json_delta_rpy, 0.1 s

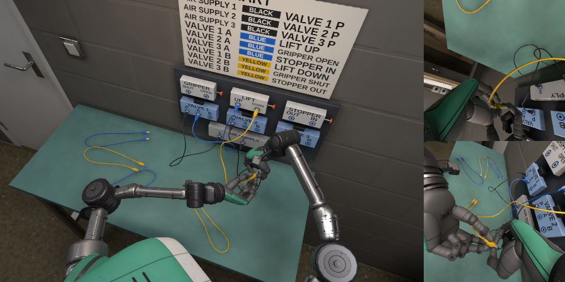R 570 -107 226, -25 -21 -95, 46 84 -30, 1, tips 19 35 106, 19 57 107, 7 45 63, -10 43 56, -22 42 51. L 549 -92 239, 89 -45 5, 23 54 81, 7, tips 15 -36 125, 24 -59 126, 6 -56 126, -10 -40 66, -22 -39 59. Base. Camera 50 -138 1104, 56 20 -80, 34 -94 -1

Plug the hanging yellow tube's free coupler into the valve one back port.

{"right": {"grip": 0.00}, "left": {"grip": 0.00, "thumb": {"thumb_x": 0.5, "thumb_y": -6.1, "thumb_z": -2.3}, "index": {"index_x": -0.7, "index_y": 2.6, "index_z": -1.6}, "middle": {"middle_x": -0.4, "middle_y": 2.1, "middle_z": -2.3}, "ring": {"ring_x": 0.0, "ring_y": 0.0, "ring_z": -1.6}, "little": {"little_x": 0.4, "little_y": 0.8, "little_z": -1.5}}}
